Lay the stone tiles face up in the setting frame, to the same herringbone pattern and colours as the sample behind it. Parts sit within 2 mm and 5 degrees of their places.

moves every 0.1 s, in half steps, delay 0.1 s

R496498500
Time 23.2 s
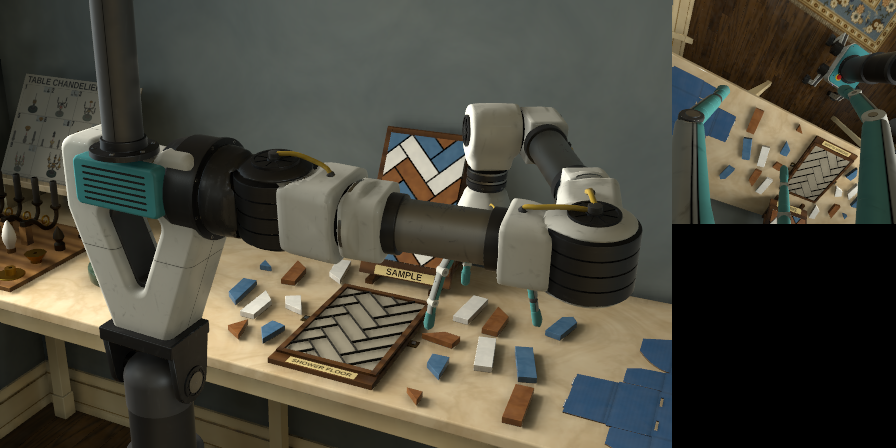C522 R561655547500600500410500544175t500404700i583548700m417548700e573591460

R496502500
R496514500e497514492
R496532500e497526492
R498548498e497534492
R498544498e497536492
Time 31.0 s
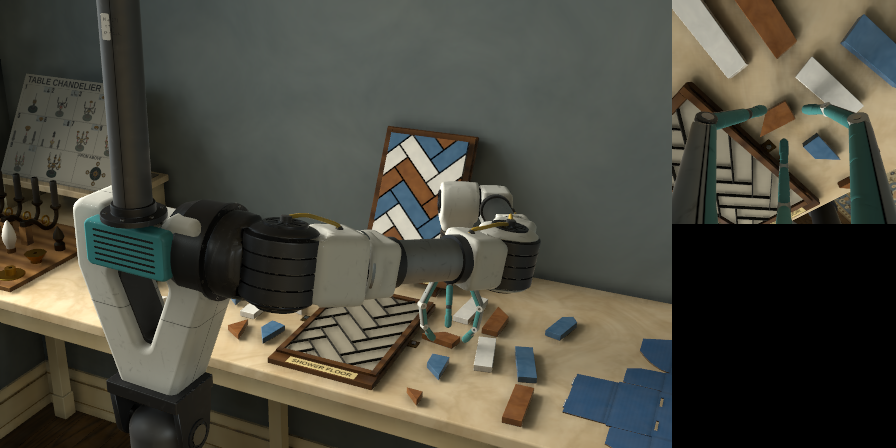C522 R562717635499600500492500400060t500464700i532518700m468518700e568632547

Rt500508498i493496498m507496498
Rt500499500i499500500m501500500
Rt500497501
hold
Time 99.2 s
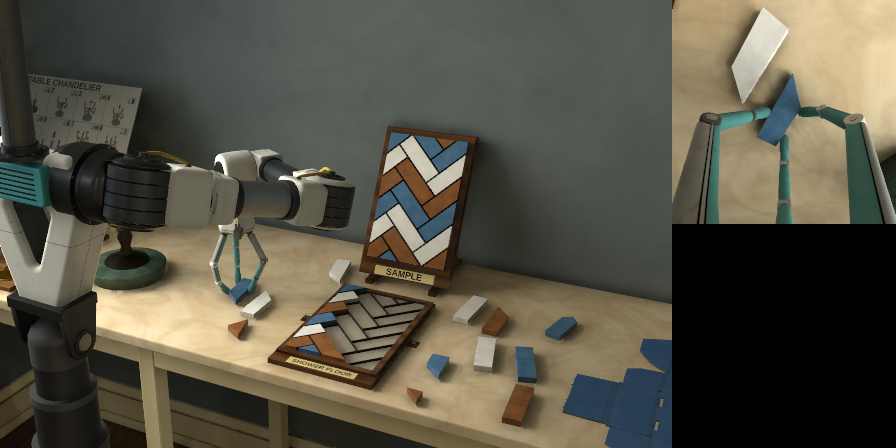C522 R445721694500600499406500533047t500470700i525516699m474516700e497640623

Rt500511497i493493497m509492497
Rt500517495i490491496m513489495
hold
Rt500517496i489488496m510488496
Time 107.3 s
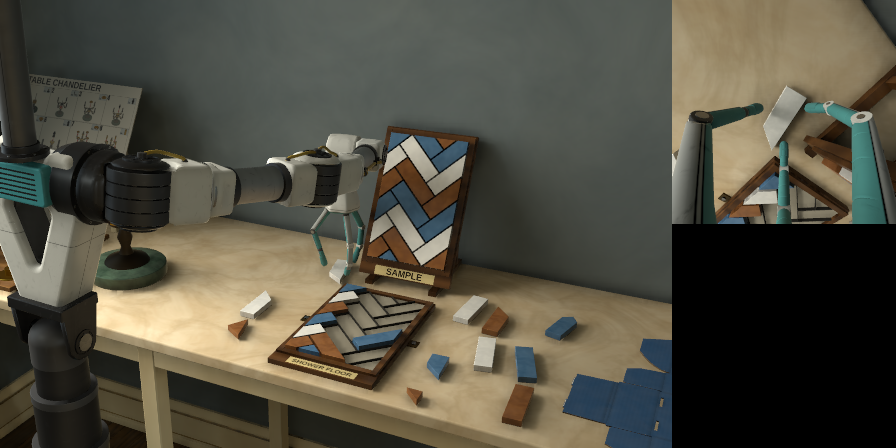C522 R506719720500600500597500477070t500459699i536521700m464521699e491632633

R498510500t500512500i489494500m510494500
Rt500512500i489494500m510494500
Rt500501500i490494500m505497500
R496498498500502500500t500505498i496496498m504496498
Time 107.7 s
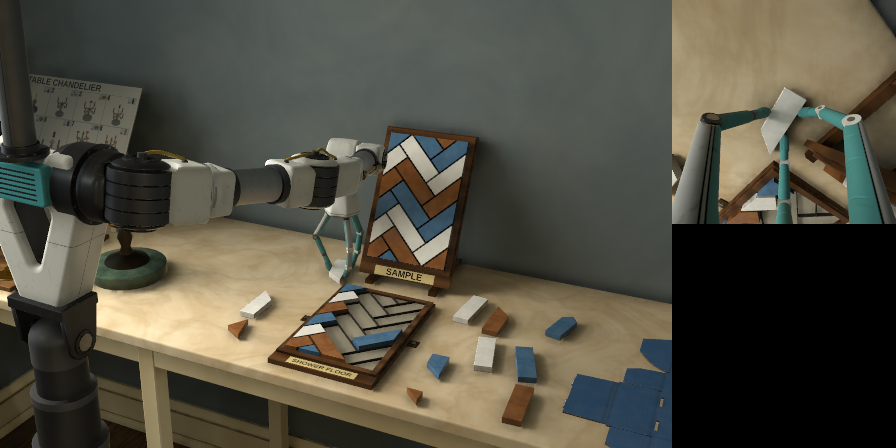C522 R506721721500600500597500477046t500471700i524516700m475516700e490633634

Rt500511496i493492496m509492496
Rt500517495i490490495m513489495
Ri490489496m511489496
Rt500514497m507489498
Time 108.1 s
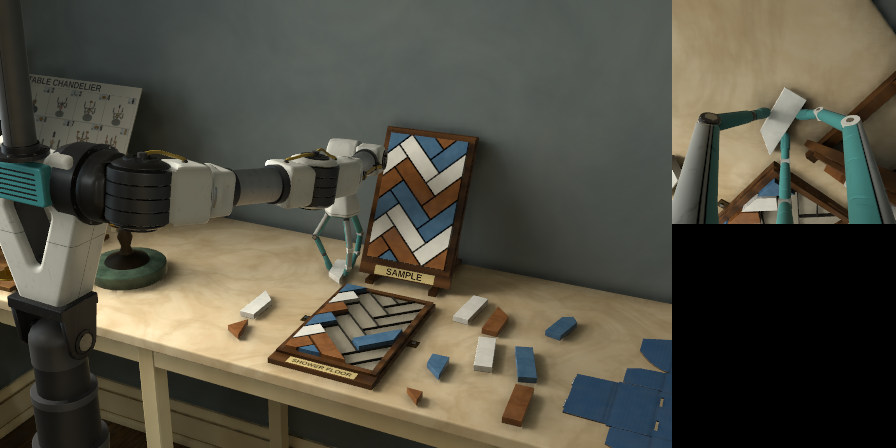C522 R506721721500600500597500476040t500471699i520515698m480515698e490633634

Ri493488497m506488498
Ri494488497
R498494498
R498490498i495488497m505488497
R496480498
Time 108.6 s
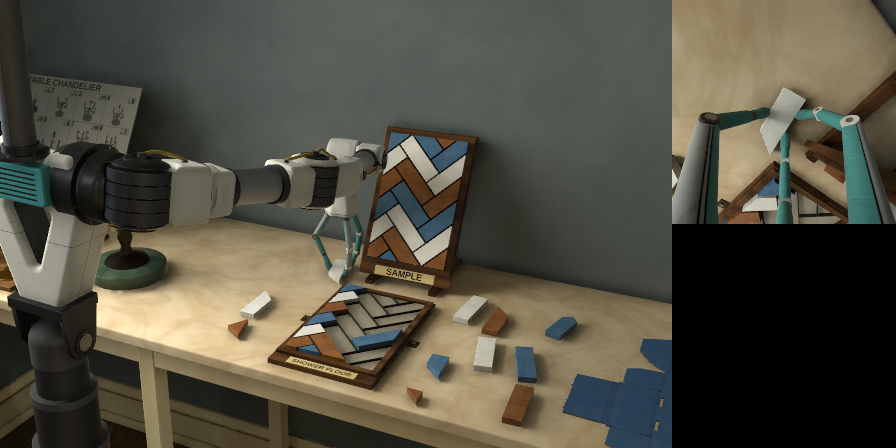C522 R506721721499600500597500476039t500470699i520514698m480514698e490633634

R495460492m504488497
R489440483
R475436456502506500500i496488498m503488498
R459446429502516500500i489492496m511492496
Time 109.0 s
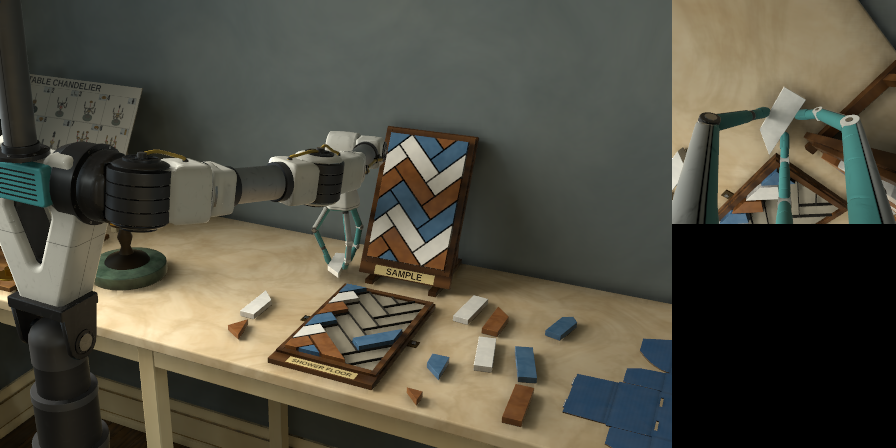C522 R505717720500600500597500476039t500470699i520513698m480513698e492631632

R453468406502544500500
R451482396502574502500
R455492395502598502500i494490498m505491498
R459496395502610504500e553496404
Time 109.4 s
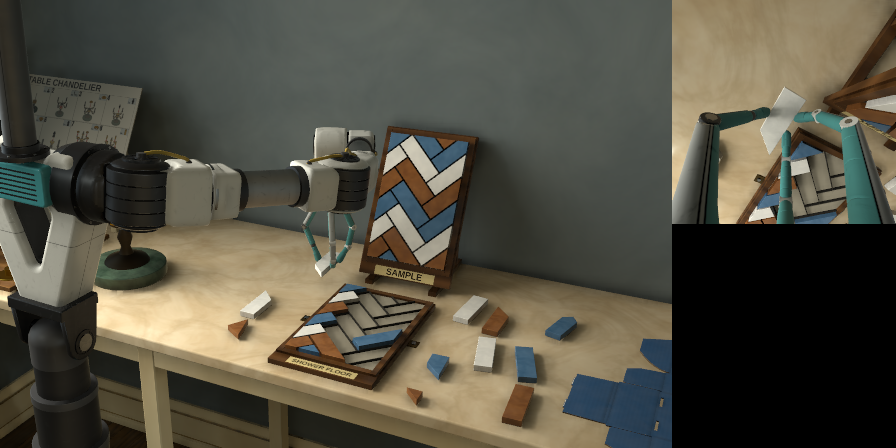C522 R498710705500600502587501450035t500470699i516514697m484514697e504628617

R463496397504614504500i496489498m504490498e545500409
R469496400504614506500e541500405
R475498400504614506500e535502408
R483496401501616508500i496489497m503489498
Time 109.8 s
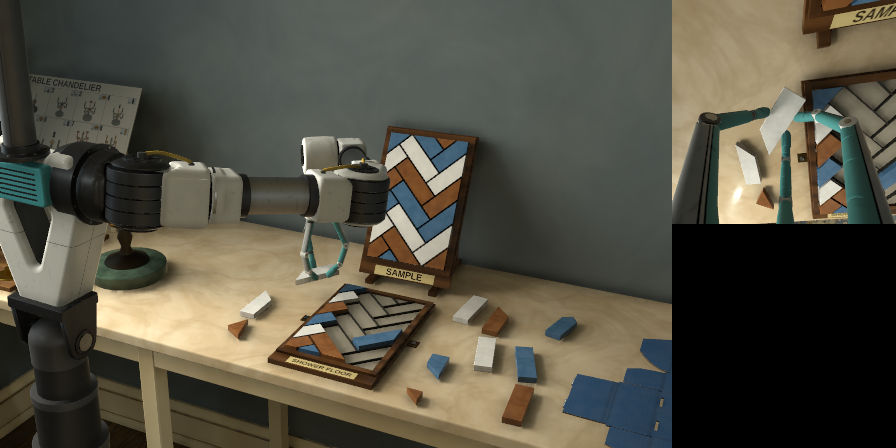C522 R492710688500600505540504408035t500470699i516514697m483514697e512628601

R487496403501616508500
R493496405501616508500i497488497
R499498406503614508500
R505496406503614510500
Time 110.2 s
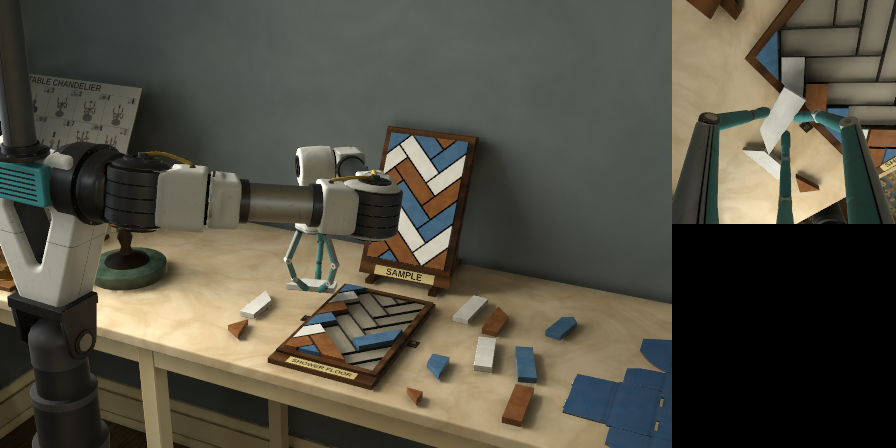C522 R491710672500600507474506404035t500470699i516513697m483513697e517628585

R511498407503614510500i498488498m503489498
R517496409501614512500
R520498411501614512500
R526496412501614512500i492493497m507493497
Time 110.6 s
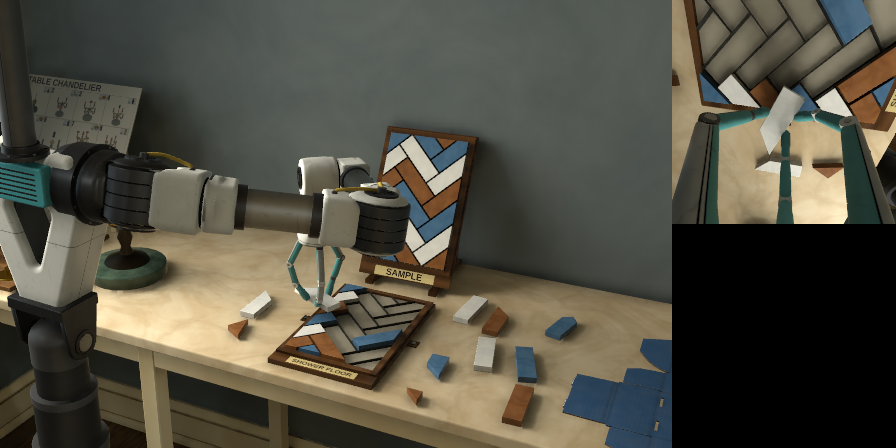C522 R493710657499600510421505439035t500469699i516513697m483513697e519627568

R532496412501614512500
R536496414501614514500
R542496415501612514500
R548496417501612514500
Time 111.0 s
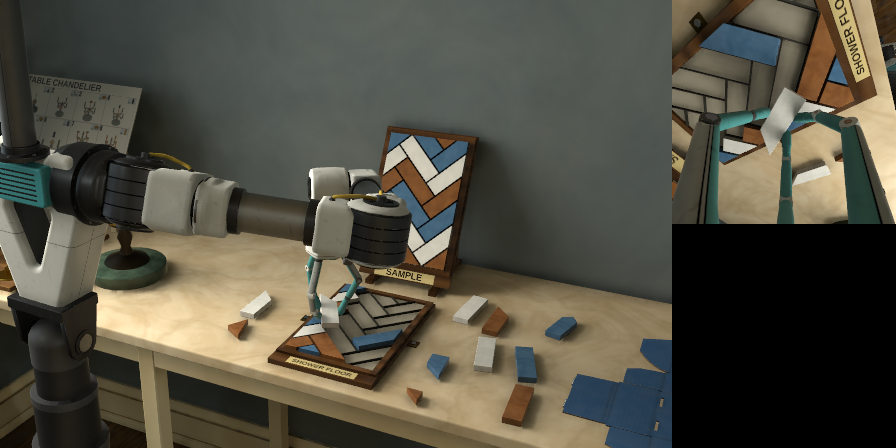C522 R499710643498599512400498501035t500470699i515514697m484514697e518624551

R556498416501612514500
R560500418501614516500
R566504419503614516500
R568506423503610516500
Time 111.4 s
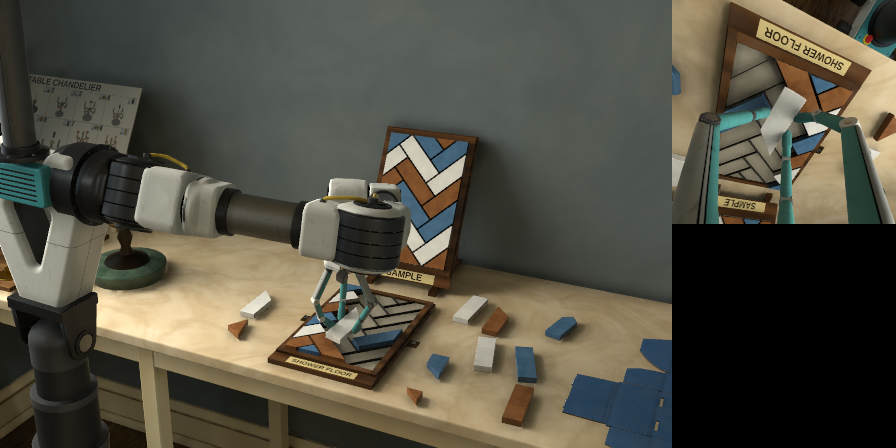C522 R508710629498599514421490561035t500470699i515514697m485514697e515619534

R559506438501590514500
R543506455501564510500e481486459
R524502476500536506500
R511500489500518502500
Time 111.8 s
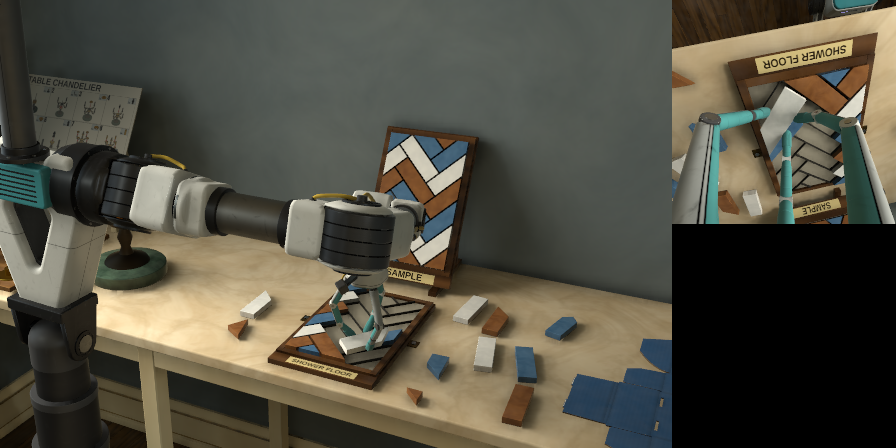C522 R517712620497599516458484589034t500470699i515514697m485514697e510614523

hold
hold
hold
R494504498500498500500
R490510497i495491498
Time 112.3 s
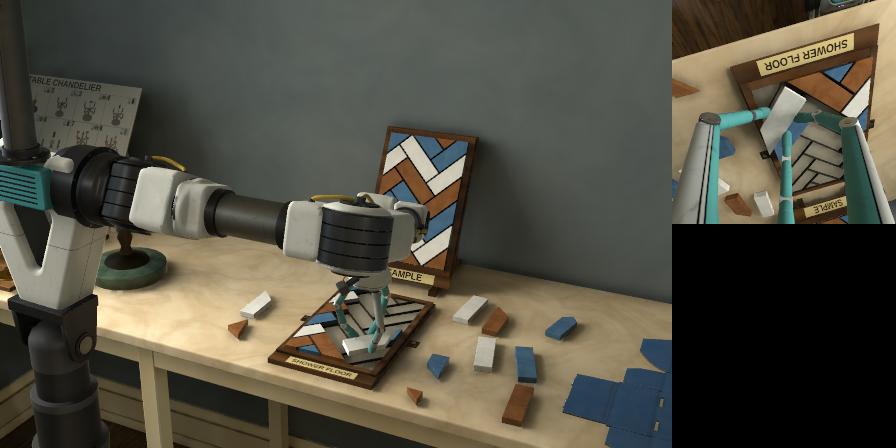C522 R519712618498599516465484592034t500470699i515514697m485514697e510614522

R490516497
R494516500
R496516500
R498514500
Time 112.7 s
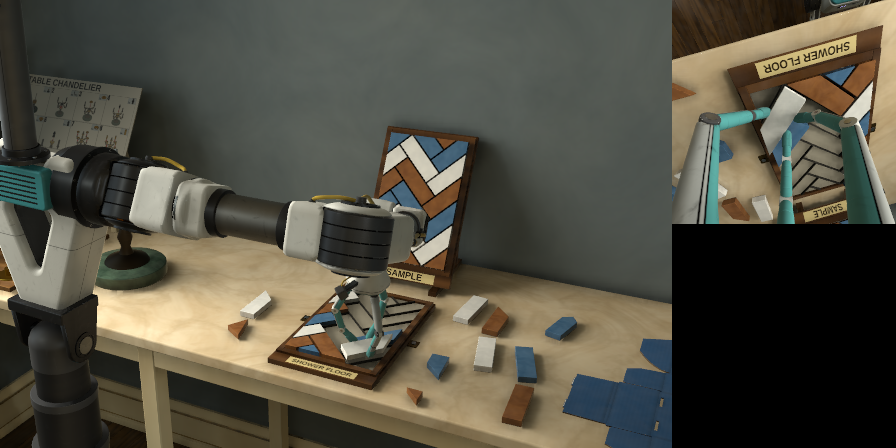C522 R518715618497599516464484592035t500470699i515514697m485514697e510614523

hold
hold
R496498498
hold
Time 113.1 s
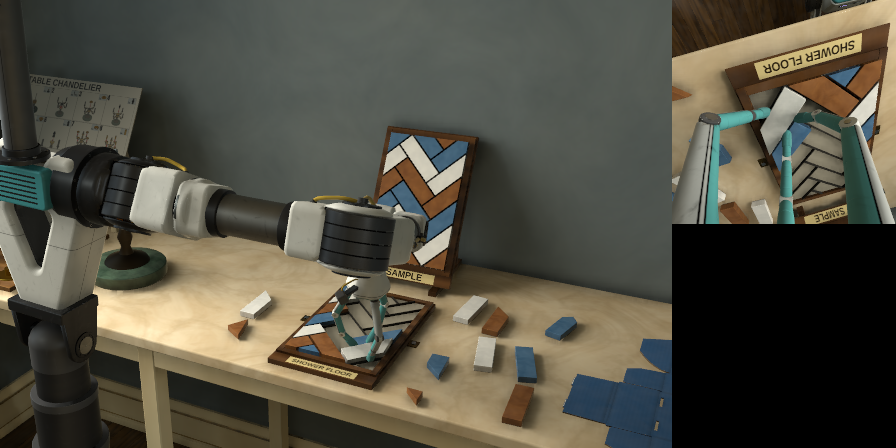C522 R518717618497599516464484592034t500470699i515514697m485514697e510615523

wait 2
Rt500507499i497495499m503496499
R498496500t500499500i500500501m500500501
Ri501500500m499500500
R498494500t500499500i502500500m498501500
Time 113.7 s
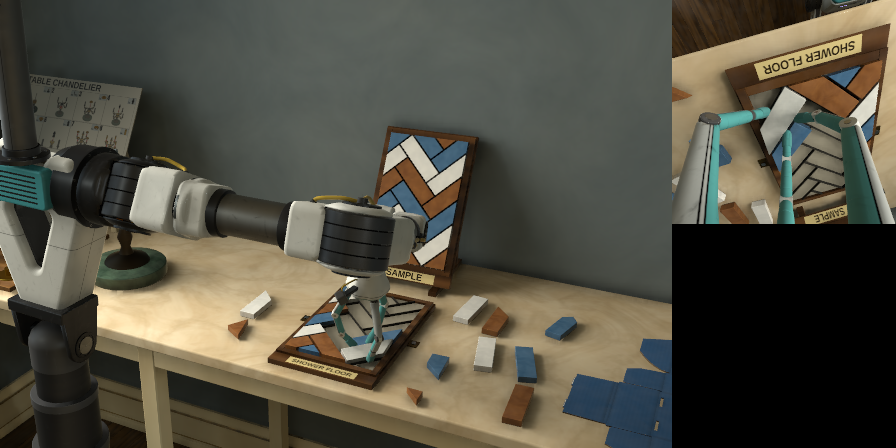C522 R518717618497599516464484592036t500469699i515515698m485515697e510615523

Rt500499500i502501500m498501500
R496492500t500498500i503501500m497501500
R496486500t500492500i512505501m488504501
R498478500t500487500i518506501m483506502
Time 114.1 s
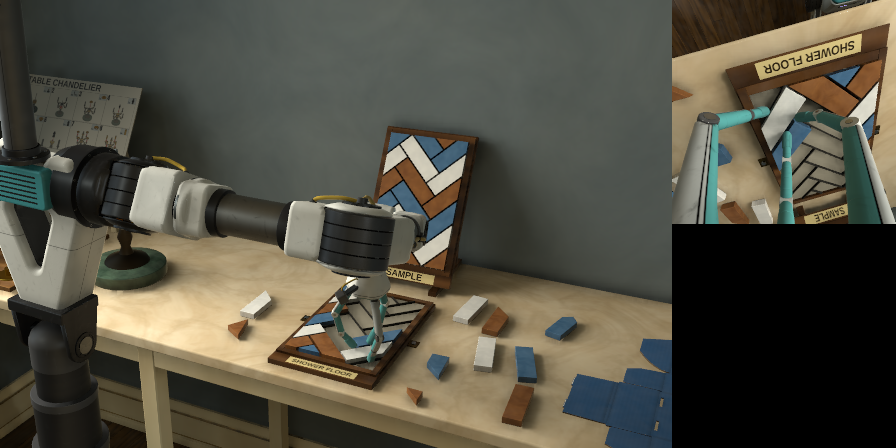C522 R518716618497599516464484592041t500467699i518516698m482516697e510615523

R506470500500496500500t500491500i515505501m485505501
R520466501500488498500t500497500i509502501m491503501
R562474506496470494500
R603484513493450491500
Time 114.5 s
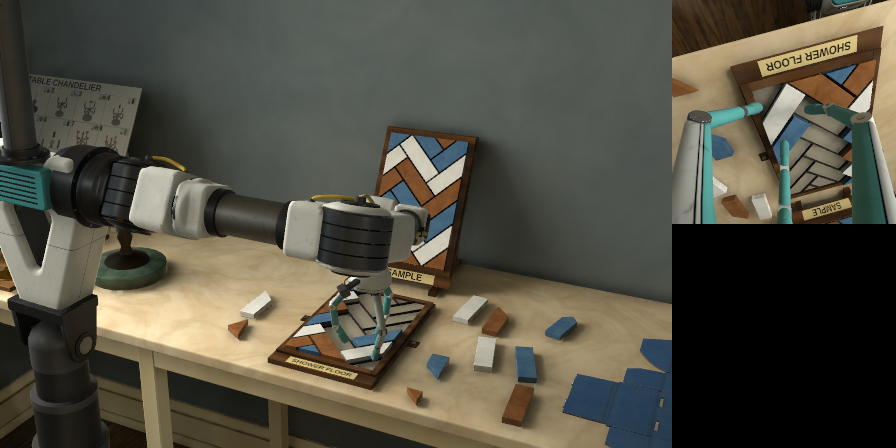C522 R519713618497599516462484591072t500456699i536522699m464522699e510614522

R637492518491436489500m499500500
R651496519489428489500e529528570
R657496517489426489500e530526582
R657498517489424489500e529526596
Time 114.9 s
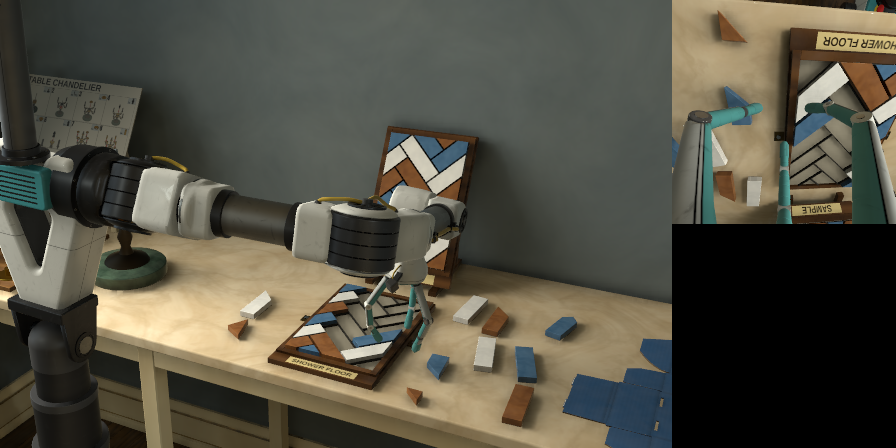C522 R539711620497599511435490575074t500456699i537522700m463522699e513618530

R657512519489424491500
R651526519489426491500
R623534515490440493500
R588534508492456493500
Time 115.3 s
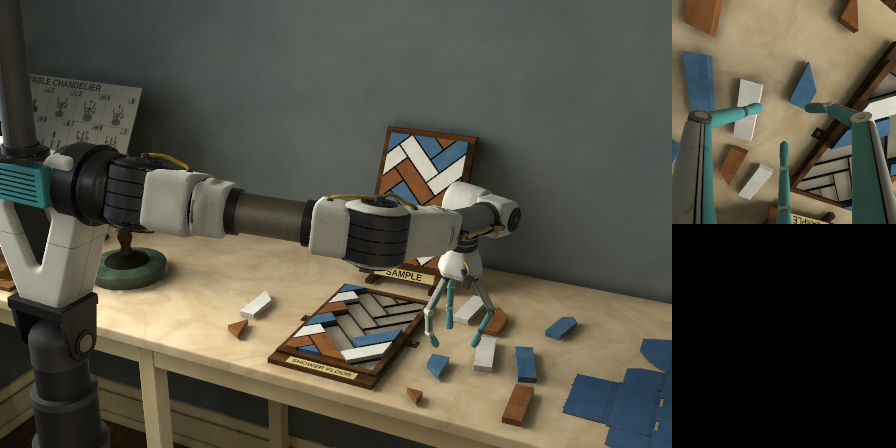C522 R566713623498600504409496541074t500456699i537522700m462522699e518623547

R550522504
R520510499498488496500
hold
hold
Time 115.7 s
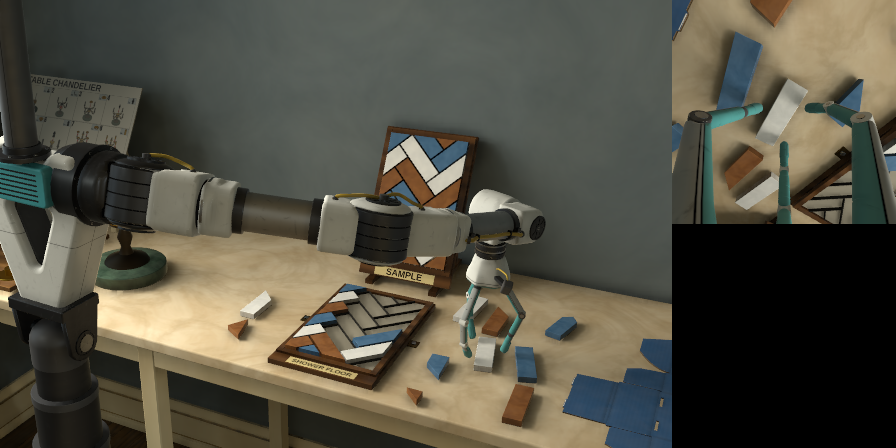C522 R578718624499600500403499523074t500456699i537522700m462522699e519626558

hold
hold
R498508498t500506500i495497500m505497500
R498518496t500511500i490494500m510494500
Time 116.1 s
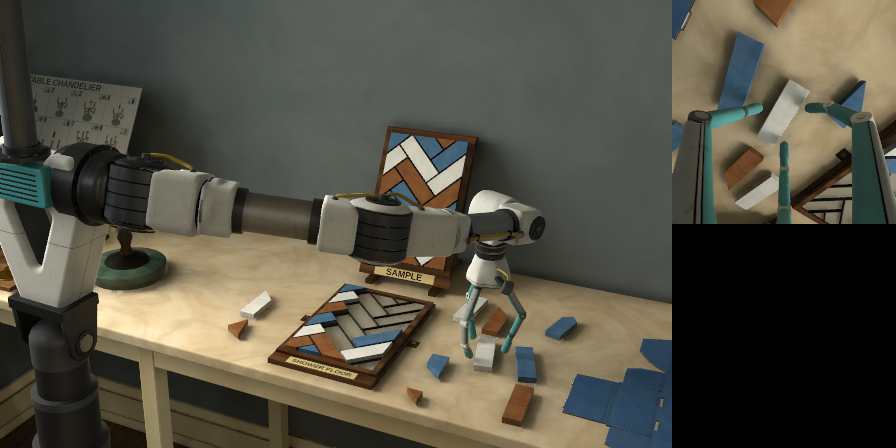C522 R578718624500600500402500522073t500457699i537521700m463522699e519626558

R496518496t500512500i489494500m510494500
R496510498t500512500i489494500m510494500
Rt500512500i490494500m510494500
Rt500502499i497497499m503498499
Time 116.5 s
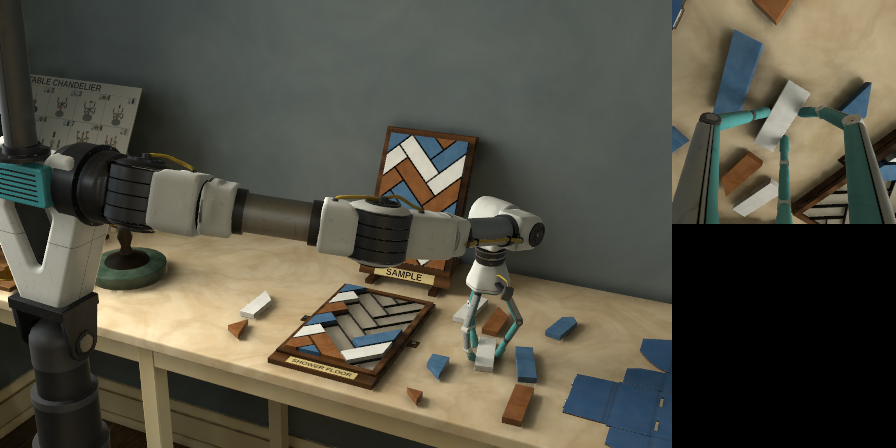C522 R578721623500600500402500522046t500470700i524516700m474516700e519627558

Rt500507497i493493496m507493497
Rt500513496i487488494m512489495
Rt500514496
Rt500517496i490488497m510489497
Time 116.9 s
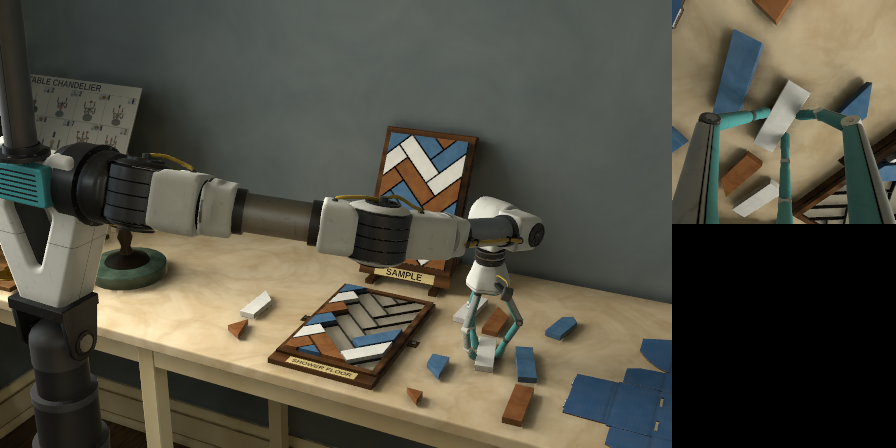C522 R578721623500600500402500522039t500470699i519514698m480514698e519627558

Rt500515496i493488497m507489497
Ri493487497m506488497
Ri494487497
hold
R496490500i495487497m505488497
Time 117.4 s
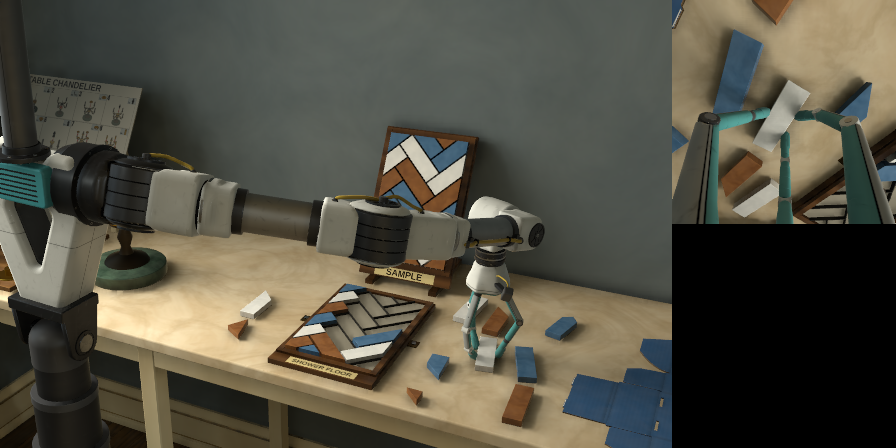C522 R578721623500600500403500522038t500470699i518513698m481513698e519627558

R496480500
R490458499498498500500
R476440502498496500500t500517496i496487497m504488497
R441436506498488504500
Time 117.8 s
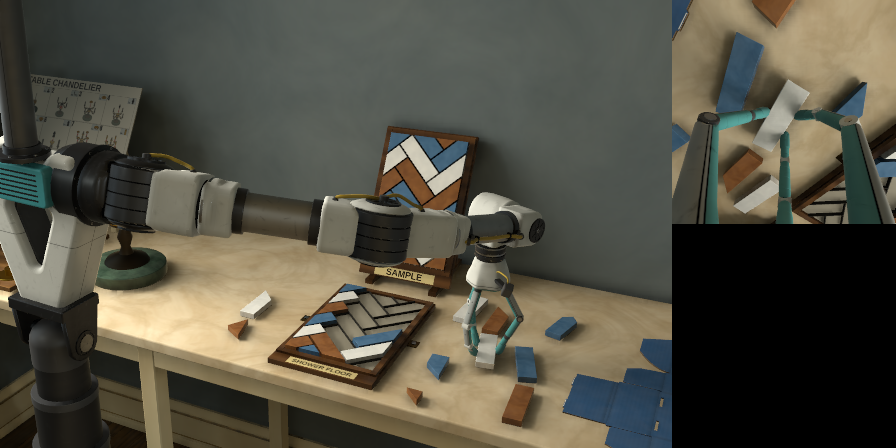C522 R578718623500600500402500522038t500469699i519513698m481513698e519627558

R405446509498480506500i488491496m512492497
R379464513497472508500
R365480514497470510500
R360492516497468512500t500516497i493489497m505489497
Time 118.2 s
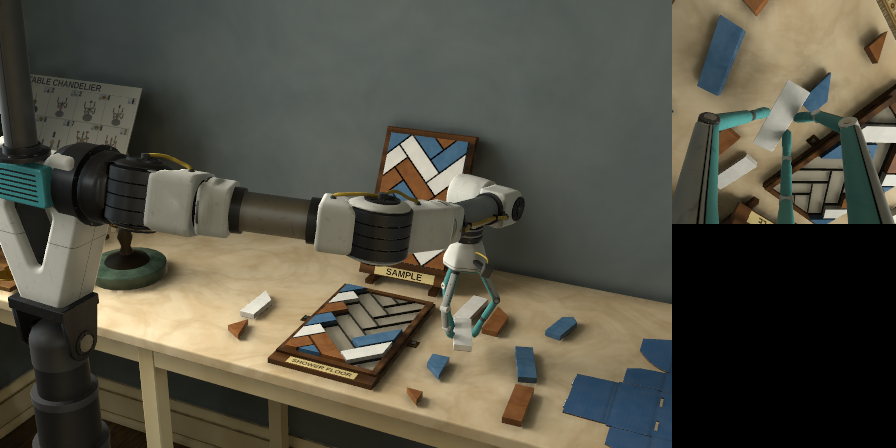C522 R563710625497600498401497510034t500470699i515514697m486514698e519623552

R358496516499470512500
R358496516499470512500
R361496514499470512500i495488497m503489497
R361496514499468512500
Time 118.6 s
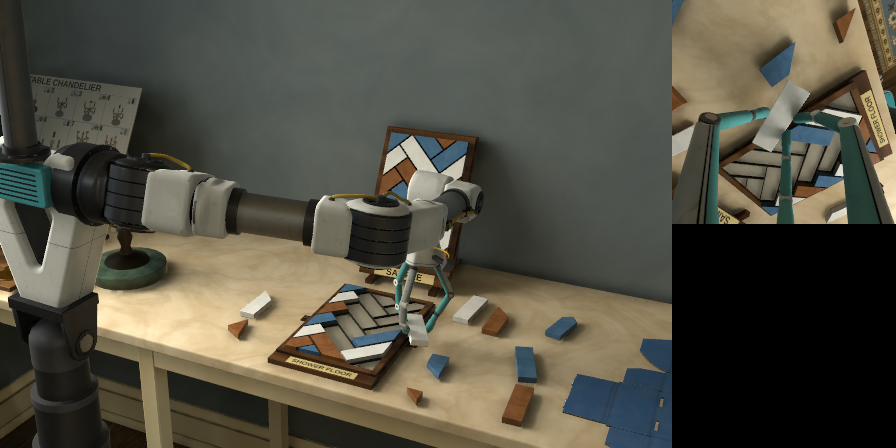C522 R540710628492600497401492493033t500469699i514513697m485513697e518623547

R360498516499468512500i496487497m503489497e502496506
R360500516501468512500e501500508
R365504514501470512500
R387506510501476510500t500517496i497488497m502489498
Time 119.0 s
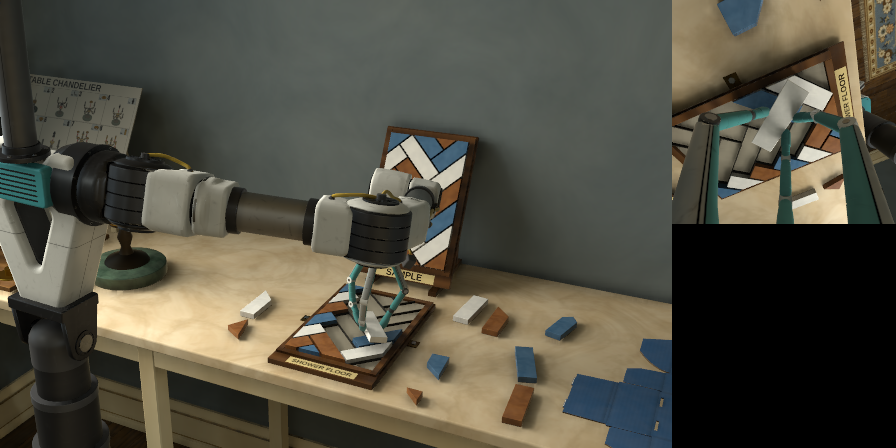C522 R517710631487599495404486475033t500469700i515512697m485512697e518622548

R419506508501484508500
R454502505
R476500502500496502500
R490498499i498487498m501489499
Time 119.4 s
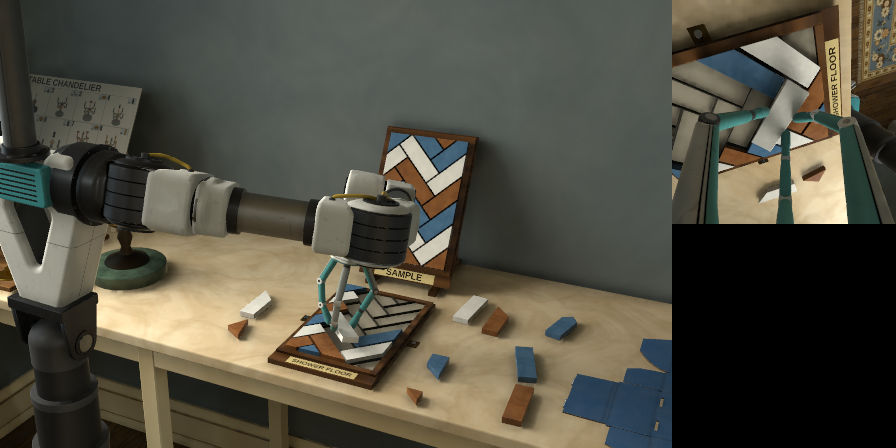C522 R504712633483598494408482466033t500469700i514512697m485512697e518624550

hold
hold
Ri499487498m501489498
R498502500500498500500
R496512498498496498500
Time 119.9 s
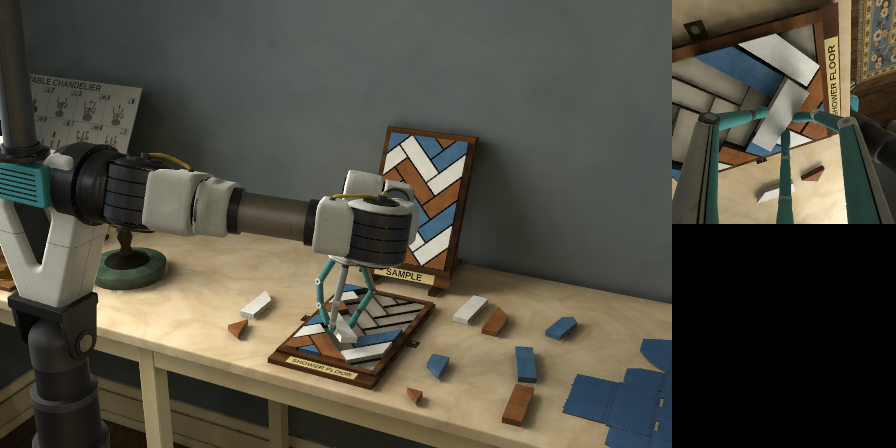C522 R503712633483598493408482465034t500468700i515512698m485512698e518624550

R496522498498494496500i499487498m499488498
R496524498
R498518500
R498508500
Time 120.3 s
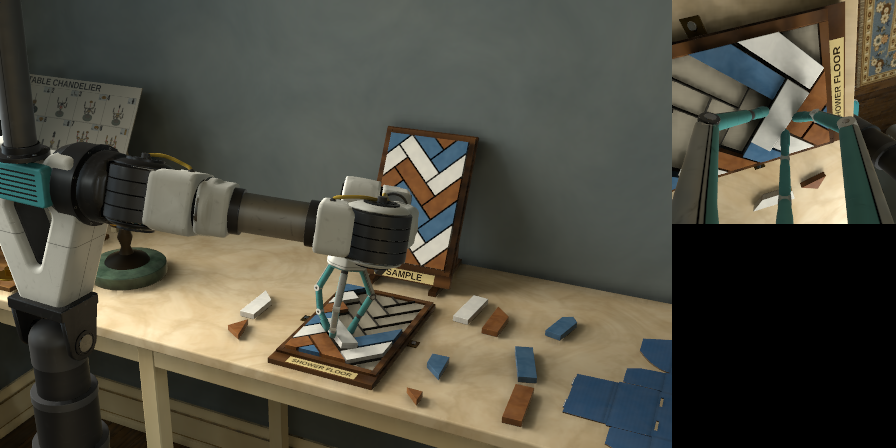C522 R503716632485598492409483463034t500468700i515512698m484511698e518625551

hold
hold
hold
Rt500509498i500494499m500495499
Rt500501500i499500500m500500501
